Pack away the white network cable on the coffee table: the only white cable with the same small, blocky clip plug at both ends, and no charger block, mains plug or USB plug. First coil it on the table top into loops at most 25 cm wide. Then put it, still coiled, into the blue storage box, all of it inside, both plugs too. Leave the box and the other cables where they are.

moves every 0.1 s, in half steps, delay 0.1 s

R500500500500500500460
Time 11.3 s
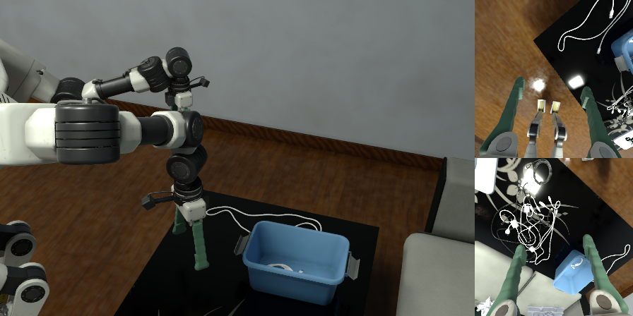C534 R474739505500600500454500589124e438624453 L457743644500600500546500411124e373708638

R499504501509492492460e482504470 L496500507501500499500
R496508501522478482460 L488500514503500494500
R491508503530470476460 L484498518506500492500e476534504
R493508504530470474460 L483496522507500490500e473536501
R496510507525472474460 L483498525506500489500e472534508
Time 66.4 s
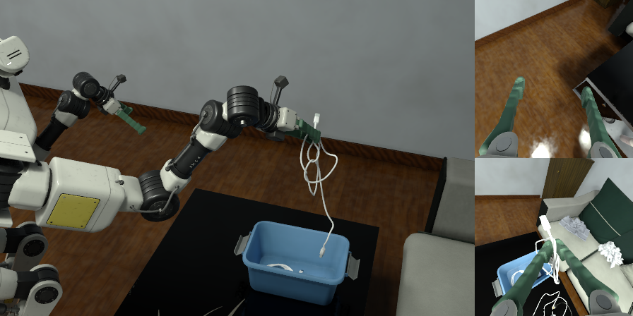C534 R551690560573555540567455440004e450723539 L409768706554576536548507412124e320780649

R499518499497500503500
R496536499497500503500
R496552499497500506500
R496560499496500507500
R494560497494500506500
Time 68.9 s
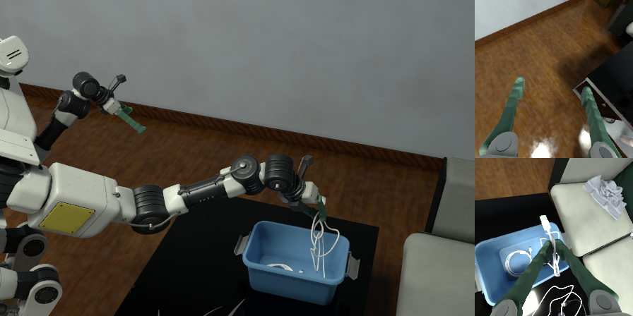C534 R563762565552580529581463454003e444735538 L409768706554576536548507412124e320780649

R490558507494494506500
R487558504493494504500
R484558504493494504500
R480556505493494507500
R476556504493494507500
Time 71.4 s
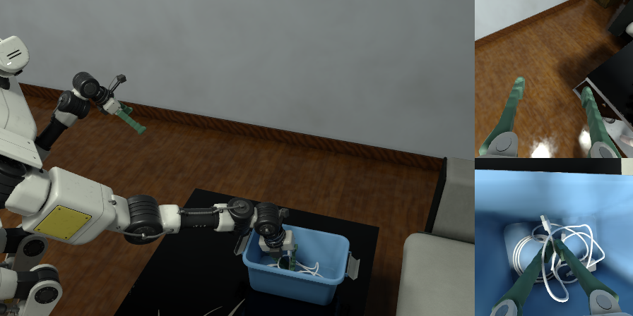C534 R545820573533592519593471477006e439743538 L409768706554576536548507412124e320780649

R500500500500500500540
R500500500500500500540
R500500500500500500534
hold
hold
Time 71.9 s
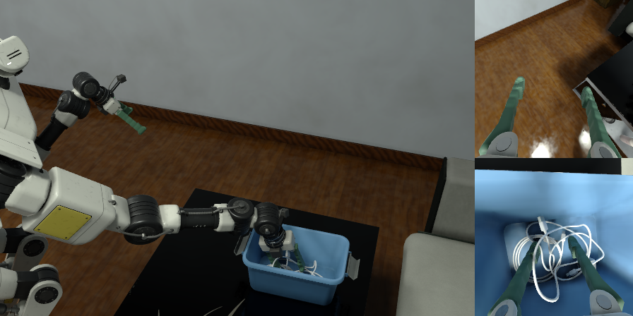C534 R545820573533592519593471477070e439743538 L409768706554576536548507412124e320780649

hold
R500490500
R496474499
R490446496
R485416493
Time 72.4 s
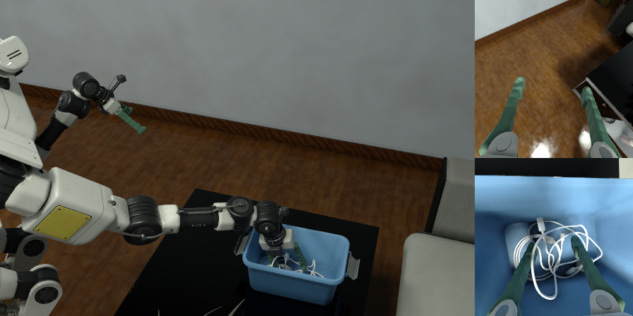C534 R545817572534592519593471477075e438744538 L409768706554576536548507412124e320780649

R482398490
R478394491500500500500
R473396490500500497500
R465400489502500493500
R455406488503502489500
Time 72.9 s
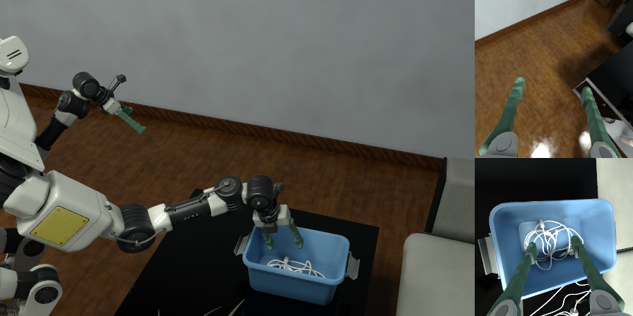C534 R539791570535591520592469477075e433750537 L409768706554576536548507412124e320780649

R444412488503502486500
R435418488502502482500
R430422487503502477500
R434434489505500479500e470538443
R448450492502500484500e478526454
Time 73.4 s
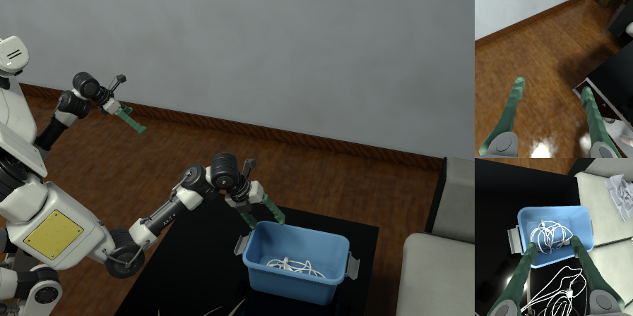C534 R523766567551583522585455474075e425762523 L409768706554576536548507412124e320780648

R466470497500500492500e489512472
R486488497e497504489
hold
hold
hold
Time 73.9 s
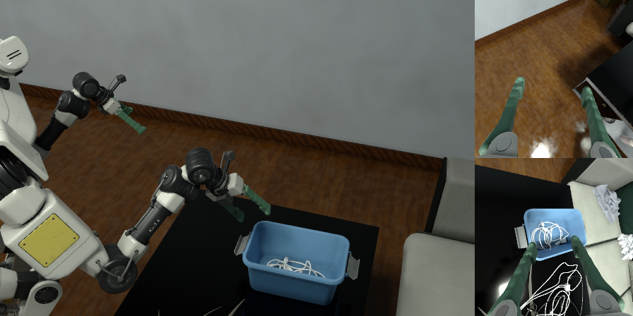C534 R515759565558579523581448473075e422766516 L409768706554576536548507412124e320781649

hold
R500500500501500499500
hold
R500500500500500500500
hold
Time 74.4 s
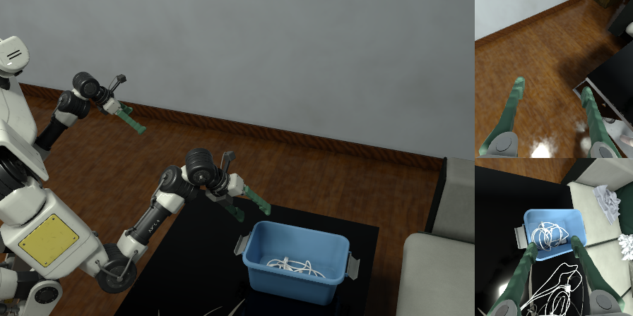C534 R515759565558578523581448473075e422766517 L409768706554576536548507412124e320781649

hold
hold
hold
hold
hold
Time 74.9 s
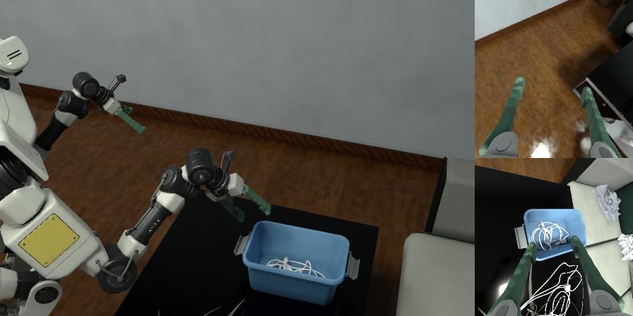C534 R515759565558578523581448473075e422766516 L409768706554576536548507412124e320781649

hold
hold
hold
hold
hold
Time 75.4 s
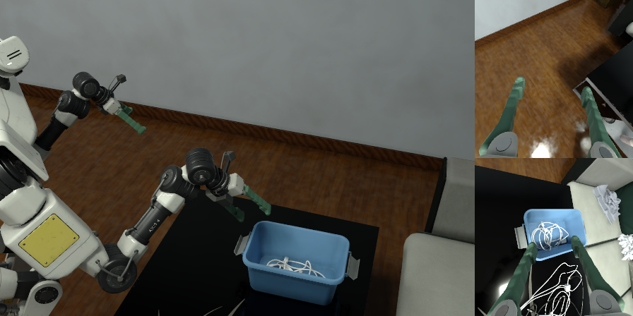C534 R515759565558578523581448473075e422766516 L409768706554576536548507412124e320781649

done
